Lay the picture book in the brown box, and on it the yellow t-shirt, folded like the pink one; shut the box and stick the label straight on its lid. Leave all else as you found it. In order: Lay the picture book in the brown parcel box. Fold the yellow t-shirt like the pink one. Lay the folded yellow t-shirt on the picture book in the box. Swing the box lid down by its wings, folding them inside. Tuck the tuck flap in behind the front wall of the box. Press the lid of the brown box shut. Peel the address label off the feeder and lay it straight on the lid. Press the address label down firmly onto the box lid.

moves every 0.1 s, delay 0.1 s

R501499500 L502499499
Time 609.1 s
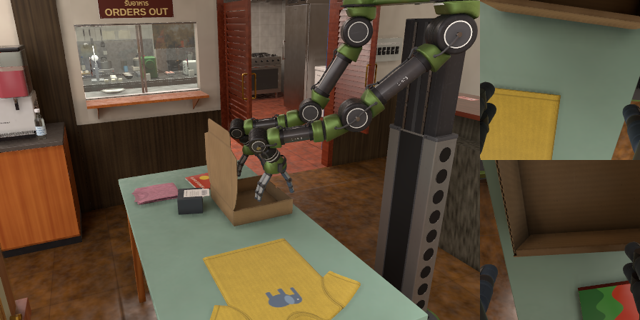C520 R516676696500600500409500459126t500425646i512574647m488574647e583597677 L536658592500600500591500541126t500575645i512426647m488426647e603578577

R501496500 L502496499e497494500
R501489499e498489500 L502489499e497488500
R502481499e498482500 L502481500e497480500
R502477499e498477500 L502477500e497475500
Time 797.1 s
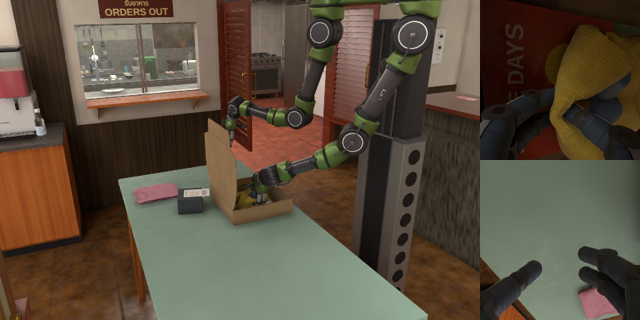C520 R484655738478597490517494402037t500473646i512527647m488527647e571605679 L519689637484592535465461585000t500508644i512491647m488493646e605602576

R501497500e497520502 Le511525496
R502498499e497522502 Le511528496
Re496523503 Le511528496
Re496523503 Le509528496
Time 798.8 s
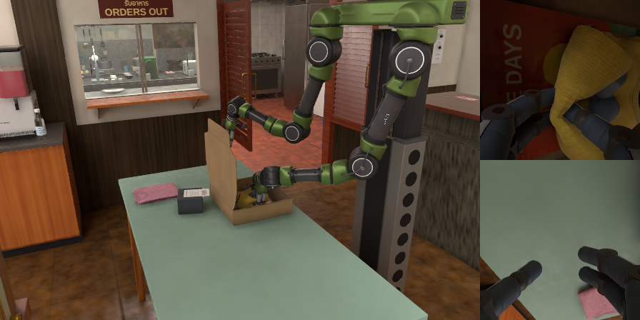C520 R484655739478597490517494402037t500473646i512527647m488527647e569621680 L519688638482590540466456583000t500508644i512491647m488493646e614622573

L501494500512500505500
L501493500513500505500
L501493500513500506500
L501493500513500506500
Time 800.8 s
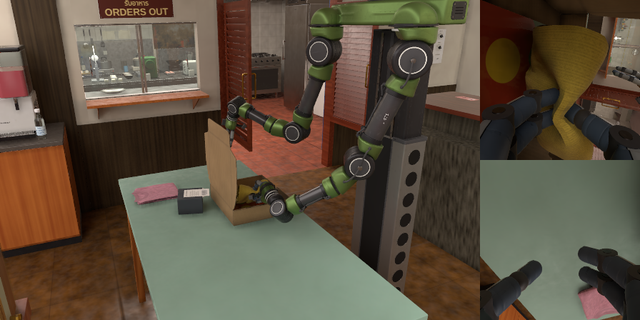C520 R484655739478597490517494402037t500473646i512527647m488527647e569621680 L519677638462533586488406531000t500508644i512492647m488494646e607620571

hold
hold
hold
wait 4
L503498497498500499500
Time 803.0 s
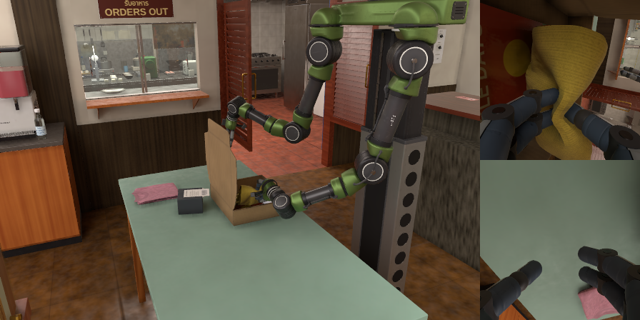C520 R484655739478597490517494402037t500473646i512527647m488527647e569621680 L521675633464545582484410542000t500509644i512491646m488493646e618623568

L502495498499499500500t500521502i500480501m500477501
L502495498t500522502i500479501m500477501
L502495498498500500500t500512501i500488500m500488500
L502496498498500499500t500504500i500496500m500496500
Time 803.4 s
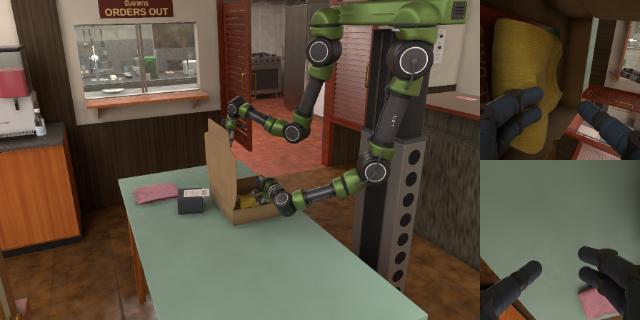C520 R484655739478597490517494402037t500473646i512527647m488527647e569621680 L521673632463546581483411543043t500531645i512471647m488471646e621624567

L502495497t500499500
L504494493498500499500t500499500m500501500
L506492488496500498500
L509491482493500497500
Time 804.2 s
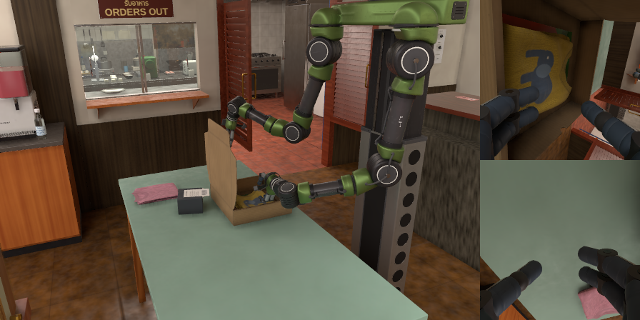C520 R484655739478597490517494402037t500473646i512527647m488527647e569621680 L526668621468563571476422558043t500531645i512470647m488471646e631625565

L507477481482500492500
L502473487481500491500
L498471494480500491500
L492470502479500491500
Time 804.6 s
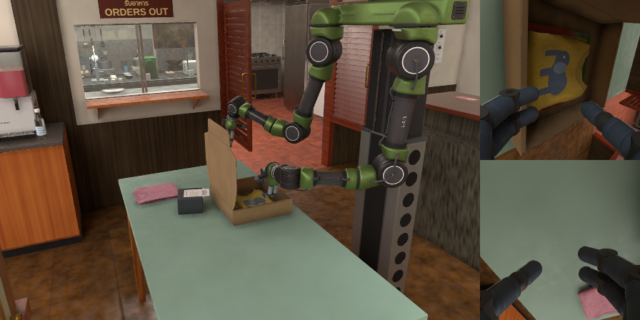C520 R484655739478597490517494402037t500473646i512527647m488527647e568621680 L527660617475578557470437572043t500531645i512470647m488471646e632625565

L487472509479500491500
L482475516479500491500
L479480521481500491500
L480485523484500493500
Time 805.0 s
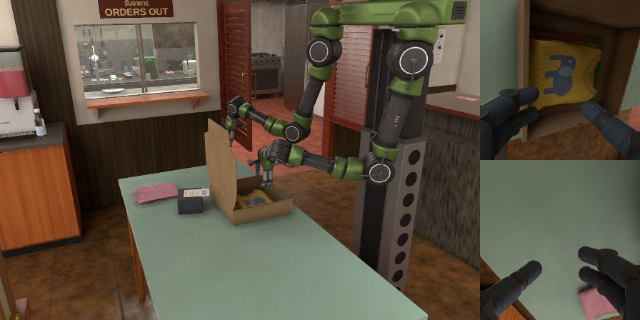C520 R483655739478597490517494402037t500473646i512527647m488527647e569621680 L520652622485593534464463586043t500531645i512470647m488471646e620624568

L484490521487499494500
L491495513
L497497506496500499500
hold
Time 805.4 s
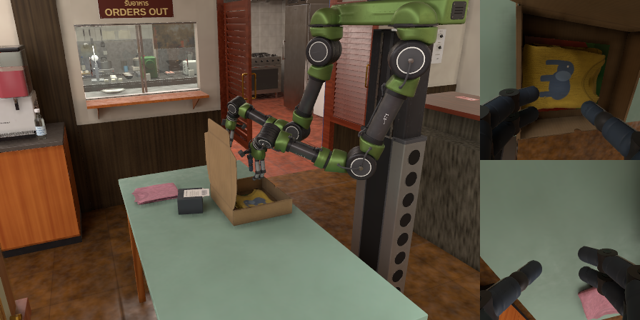C520 R483655739478597490517494402037t500473646i512527647m488527647e569621680 L517650627489596525462473589043t500531645i512470647m488471646e610621573

hold
hold
hold
L501503502499500499500t500509500i500492500m500491500
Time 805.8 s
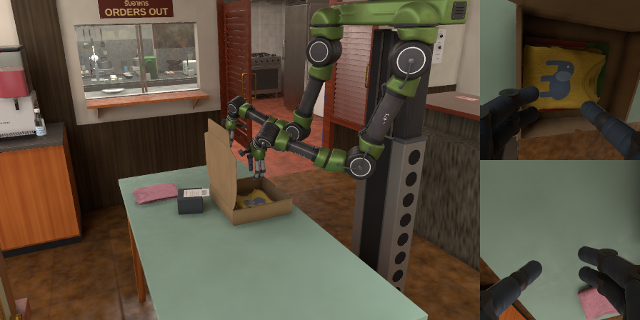C520 R484655739478597490517494402037t500473646i512527647m488527647e569621680 L517650626489596525463473589043t500531645i512470647m488471646e610621573

L501507505t500517500i500483500m500483500
L501513508497500499500t500523500i500477500m500476500
L502517510496500498500m500482500
L502520512495500498500
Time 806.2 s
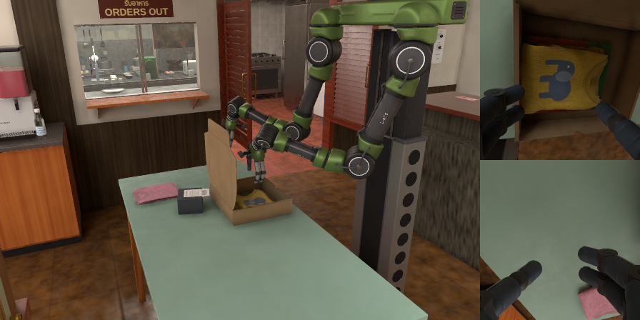C520 R484655739478597490517494402037t500473646i512527647m488527647e569621680 L517654629490597522462476589085t500552646i512450647m488449647e609620574

L502522513495500498500
L501523513494500498500
L501524513494500497500i500499500
L501524513493500497500
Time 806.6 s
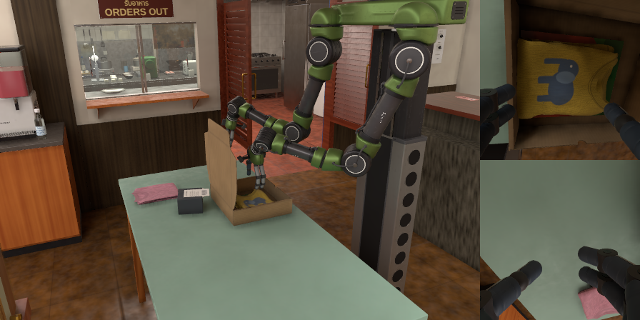C520 R484655739478597490517494402037t500473646i512527647m488527647e569621680 L517663634494599514461485591092t500555645i512446647m488446647e607619577

L502525513494500497500
L501525511494500498500
L502526510495500498500
L501525510495500498500
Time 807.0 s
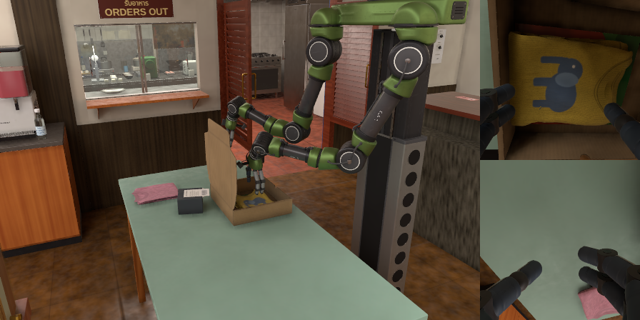C520 R484655739478597490517494402037t500473646i512527647m488527647e569621680 L517671637497600508461492592092t500555645i512446647m488446647e604618580

L502526509496500499500
L501524508496500499500
L501522506496500499500
L501518505497500499500
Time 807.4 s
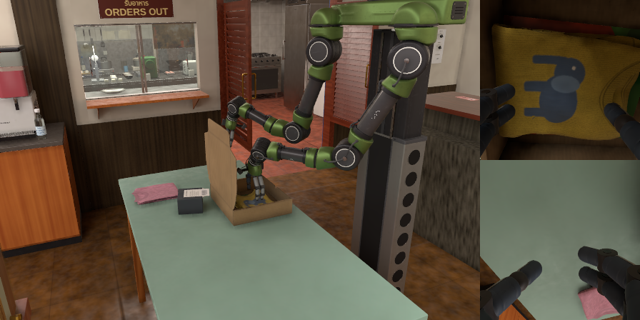C520 R484655739478597490517494402037t500473646i512527647m488527647e569621680 L517681640500600502461498592092t500555645i512446647m488446647e601616583

L502514503497500499500
L502508502
L502504500
hold
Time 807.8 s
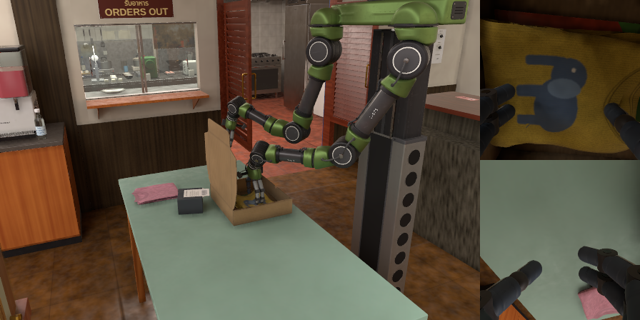C520 R484655739478597490517494402037t500473646i512527647m488527647e569621680 L517684641500600500461500592092t500555645i512446647m488446647e600615585

hold
hold
L501500499
L501502500
L501504500
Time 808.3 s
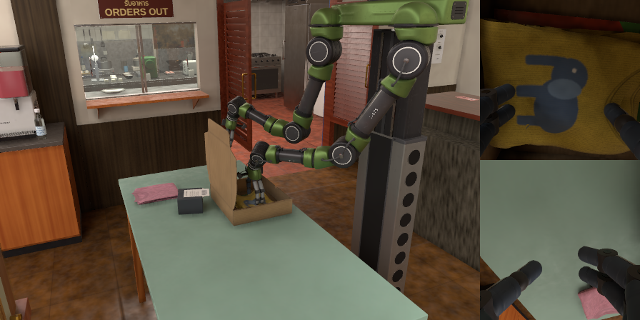C520 R484655739478597490517494402037t500473646i512527647m488527647e569621680 L517685641500600500461500592092t500555645i512446647m488446647e599615585

L501505500
L501506499
L501506499
L501506499
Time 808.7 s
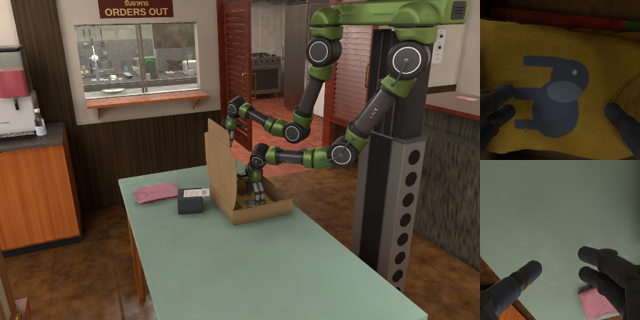C520 R484655739478597490517494402037t500473646i512527647m488527647e569621680 L517687641500600500461500592092t500555645i512446647m488446647e599614585

L501506500
L501506500
L501505500
L501505499
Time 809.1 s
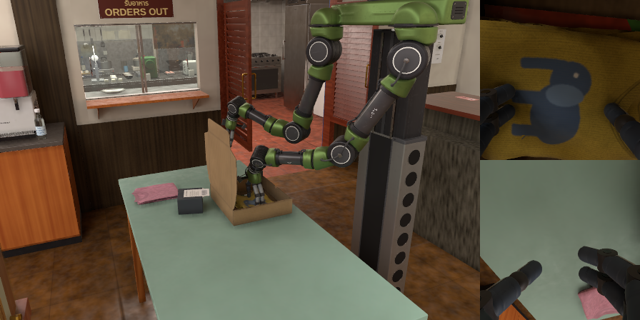C520 R484655739478597490517494402037t500473646i512527647m488527647e569621680 L517689641500600500461500592092t500555645i512446647m488446647e598614585

L501506499
L501506499
L501506499
L502506499
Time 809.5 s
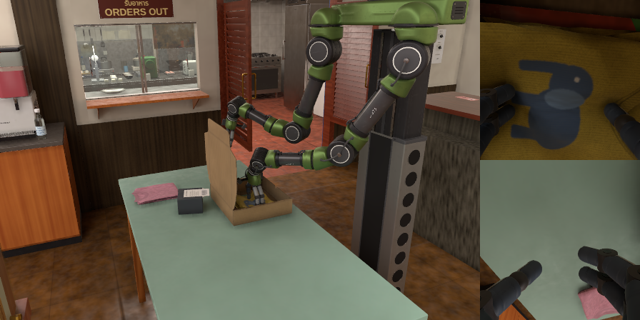C520 R484655739478597490517494402037t500473646i512527647m488527647e569621680 L517691641500600500461500592092t500555645i512446647m488446647e598614586

L502507499
L501507499
L501499500
L502498499t500501500
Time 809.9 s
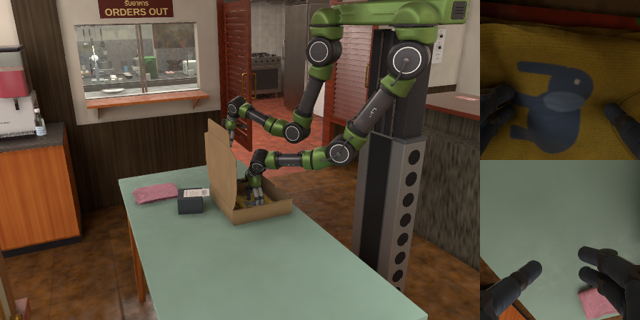C520 R484655739478597490517494402037t500473646i512527647m488527647e569621680 L516692641500600500461500592092t500555645i512446646m488446647e597613586

hold
hold
hold
Li500499500
Lt500501500
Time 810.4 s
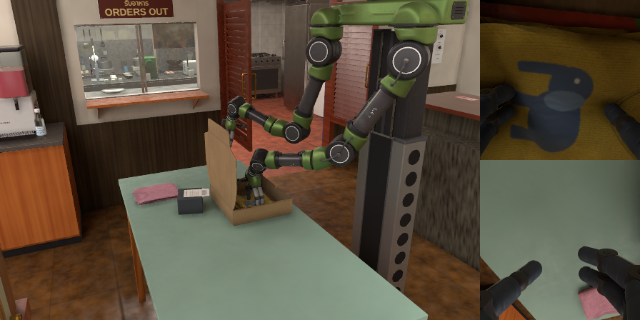C520 R484655739478597490517494402037t500473646i512527647m488527647e569621680 L517692641500600500461500592092t500555646i512446647m488446647e598613586

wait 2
Lm500501500
hold
L502501500
L501501501
L500501502
L500500504
L499500505
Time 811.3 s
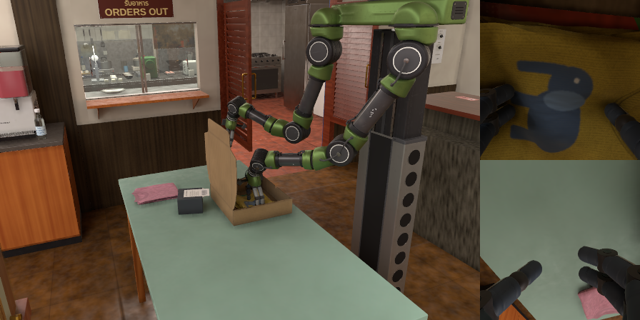C520 R484655739478597490517494402037t500473646i512527647m488527647e569621680 L516692641500600500461500592093t500555646i512445646m488446646e597613586

L499500505
L499500505
L499500505i500501500
L499500505i500502500
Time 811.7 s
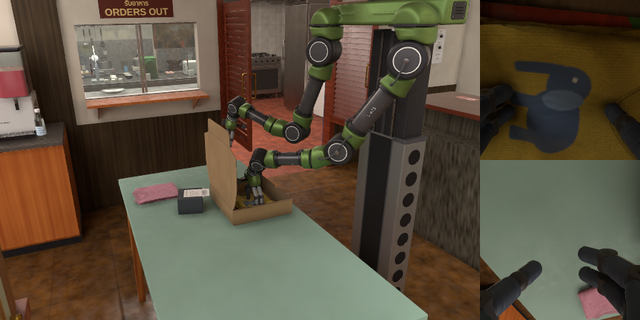C520 R484655739478597490517494402037t500473646i512527647m488527647e569621680 L516692643500600500461500592093t500555646i512444646m488446646e596612588

L499500505
L499500506
L500500506i500502501
L500500506
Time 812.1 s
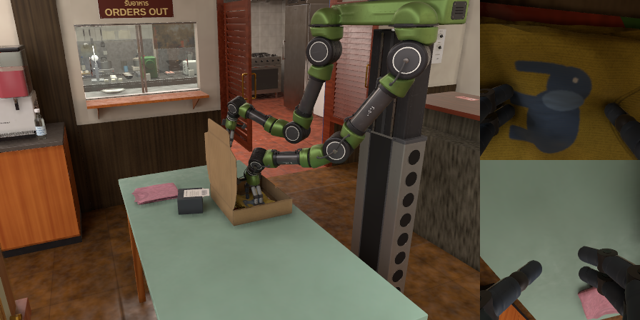C520 R484655739478597490517494402037t500473646i512527647m488527647e569621680 L515692645500600500461500592093t500555646i512445646m488446646e594611589

L499500505
L499500505i500503501
L500500504m500500501
hold
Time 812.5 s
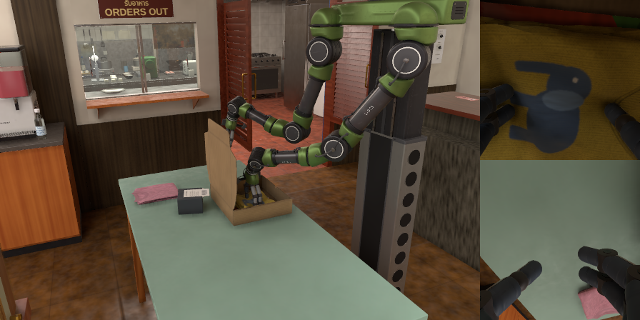C520 R484655739478597490517494402037t500473646i512527647m488527647e569621680 L514692647500600500461500592093t500555646i512445647m488445647e593610590

Li500503500
Li500502500
Lt500497500m500502500
Lt500493500i500505500m500504500
Lt500493500m500505500
hold
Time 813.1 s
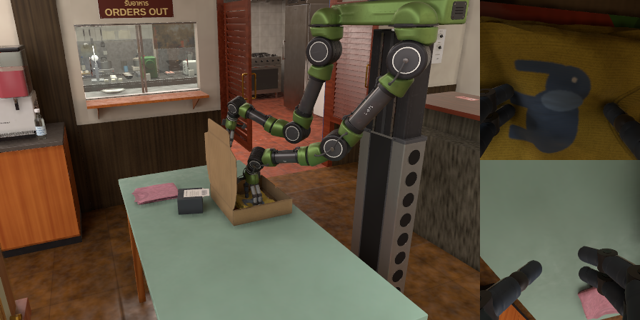C520 R484655739478597490517494402037t500473646i512527647m488527647e569621680 L514692647500600500461500592088t500552645i512446646m488447647e593610590

L501500500t500497500i500504500m500504500
Li500504500
hold
hold
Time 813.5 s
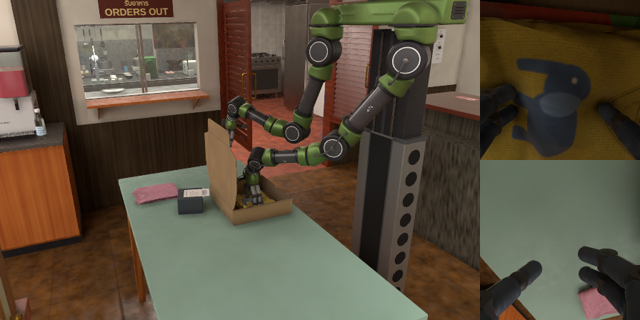C520 R484655739478597490517494402037t500473646i512527647m488527647e569621680 L514692647500600500461500592082t500549645i512449646m488450647e593610590

hold
hold
Lt500499500
hold
hold
Lm500501500
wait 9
L501494500501501501500
L501488499
L501480499
L502473498
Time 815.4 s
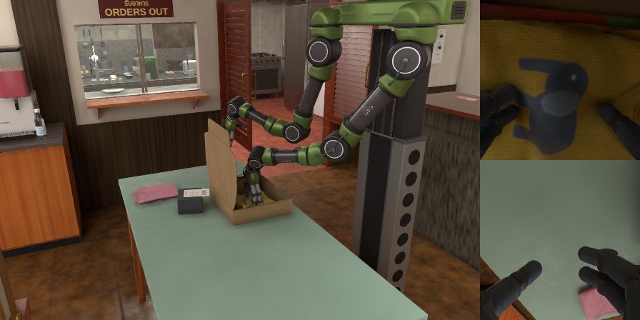C520 R483655739478597490517494402037t500473646i512527647m488527647e569621680 L514689647499600501462499592081t500548645i512450646m488450647e594611589

L502468496501502502500m500501500
L502464493502504503500t500507500i500495500m500496500
L501464488503505504500
L501465485503506504500
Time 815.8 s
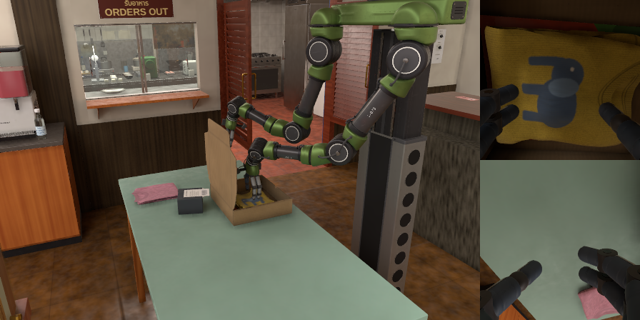C520 R484655739478597490517494402037t500473646i512527647m488527647e569621680 L514676644496600503466496594090t500554645i512447646m488447647e598614586

L501467481503506504500
L501467480503505504500
L502468478504506505500
L502468478504506506500
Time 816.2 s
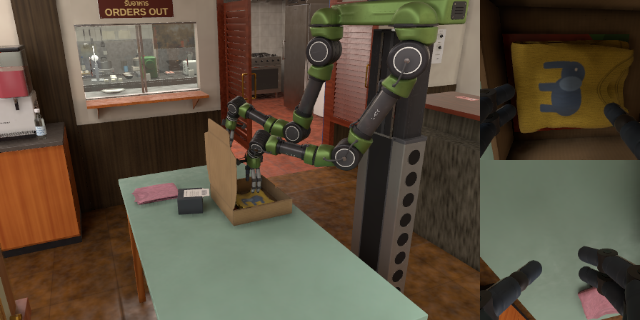C520 R484655739478597490517494402037t500473646i512527647m488527647e569621680 L514665638491599508473490596091t500555645i512446646m488447647e602617581

L503469477505507506500
L503469476505507506500
L503472476505507506500
L504476477504507506500
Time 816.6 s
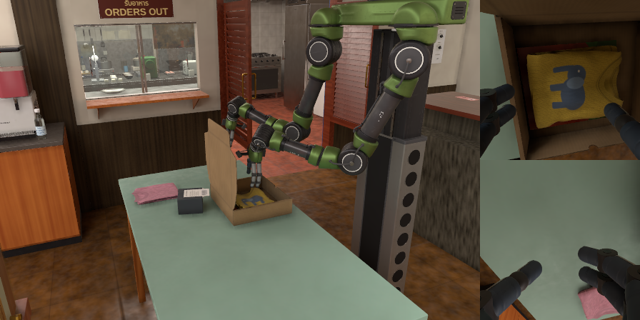C520 R484655739478597490517494402037t500473646i512527647m488527647e569621680 L515656631485598514481483597091t500555645i512446646m488447647e606619576

L504481481503506505500
L504485485503505504500
L503491490
hold
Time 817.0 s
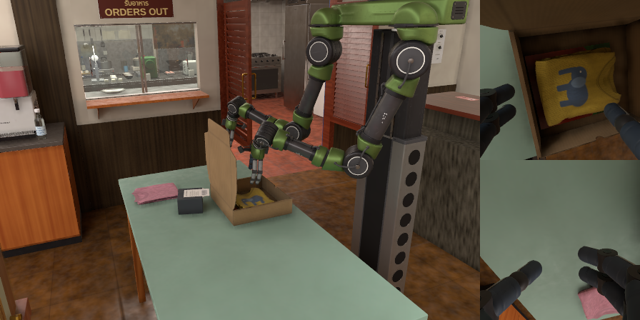C520 R484655739478597490517494402037t500473646i512527647m488527647e569621680 L515650625481596519488479597091t500555645i512446646m488447647e609620573

L501498498
hold
hold
B499498500
B495491499
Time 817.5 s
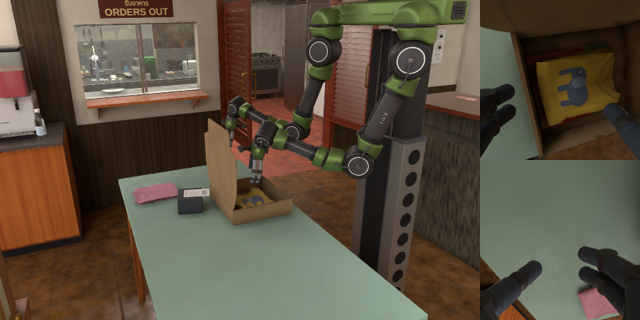C520 R484655739478597490517494402037t500473646i512527647m488527647e569621681 L515650625481596519488479597091t500555645i512446646m488447647e609620573

B489482498
B483472497
B478464497
B474456496
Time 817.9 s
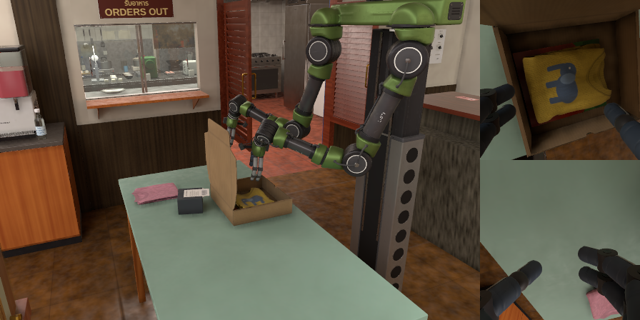C520 R486655752478597491516494401037t500473646i512527647m488527647e571621693 L517650638481596519489478597091t500555645i512446646m488447647e610620586

B471450495
B468446495
B466443495
B465442495
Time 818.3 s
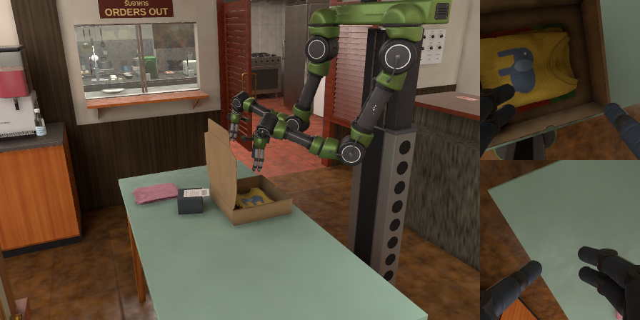C520 R490655781478597491515494401037t500473646i512527647m488527647e574621720 L520650666481596519490479597091t500555645i512446646m488447647e612620612

B466442494
B467445494
B469448495
B472453496
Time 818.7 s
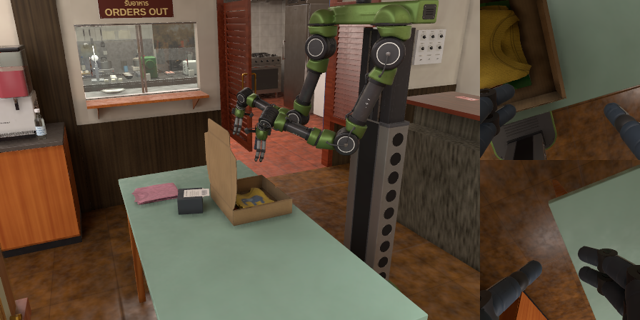C520 R496655811478597491513494401037t500473646i512527647m488527647e579621749 L523650696481596519492479597091t500555645i512446646m488447647e615620640

B476460496
B481468497
B486477498
B491486499
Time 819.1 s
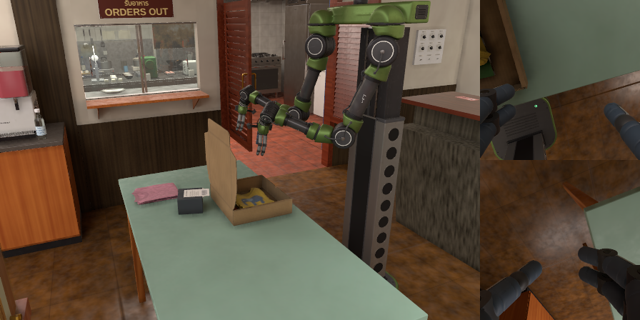C520 R500655829478597491512493401037t500473646i512527647m488527647e582621766 L526650714482596519492479598091t500555645i512446646m488447647e617620657

hold
hold
hold
hold
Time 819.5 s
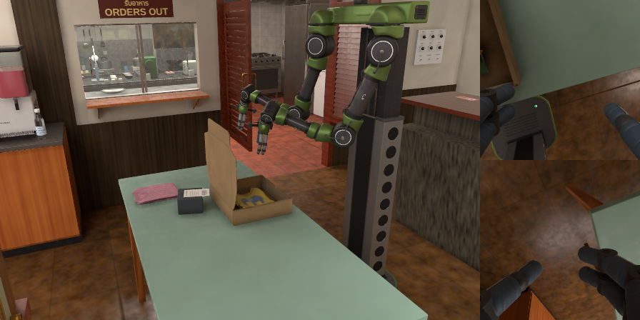C520 R500655829478597491512494401037t500473646i512527647m488527647e582621767 L526650714482596520493479597091t500555645i512446646m488447647e617620658

hold
hold
hold
hold
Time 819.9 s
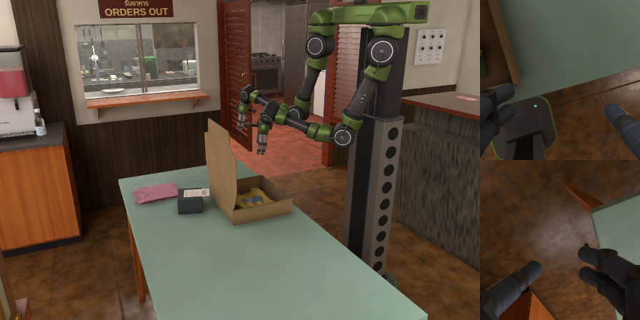C520 R500655830478597491512494401037t500473646i512527647m488527647e582621768 L526650715482596519493479597091t500555645i512446646m488447647e617620659

hold
hold
hold
hold
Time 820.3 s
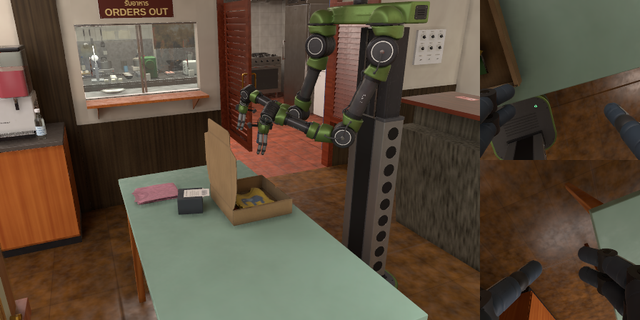C520 R500655830478597491512494401037t500473646i512527647m488527647e582621767 L526650715482596520493479597091t500555645i512446646m488447647e617620659

hold
R501496500 L501496500
R501489499e499491500 L501490499e499491500
R501480499e499482500 L501481499e499482500
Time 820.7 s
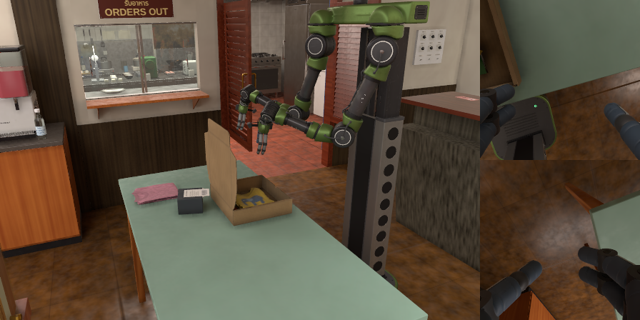C520 R500654830478597491512494401037t500473646i512527647m488527647e582621768 L526649715482596519493479597091t500555645i512446646m488447647e617620659

R501472499e499475501 L501472499e499475500
R502469499e499473501 L502469499e498473501
R502469499e499473501 L502469499e498473501
R502471500e499473501 L501471500e499473500
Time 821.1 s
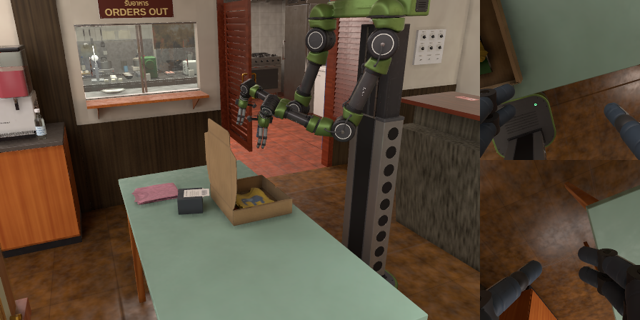C520 R500644830478597491512494401037t500473646i512527647m488527647e582612768 L526639715482596520493479597091t500555645i512446646m488447647e617611659

R501473500e499473501 L501473500e499473500
R501473500e499473501 L501474500e499473500
R501473499e499473500 L501474499e499473500
R502476499e500474500 L502477499e500474500
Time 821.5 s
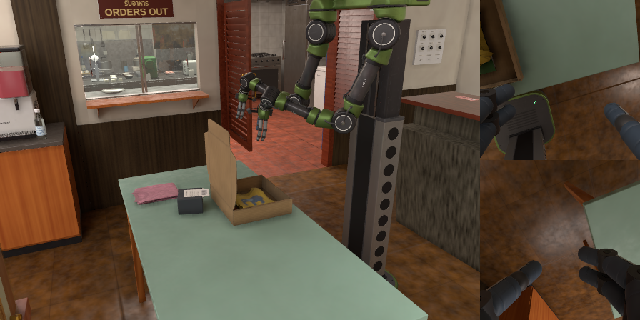C520 R500635830478597491512494401037t500473646i512527647m488527647e582603768 L526630715482596520493479597091t500555645i512446646m488447647e617602659

R502484499e501478499 L502483499e501478500
hold
hold
hold
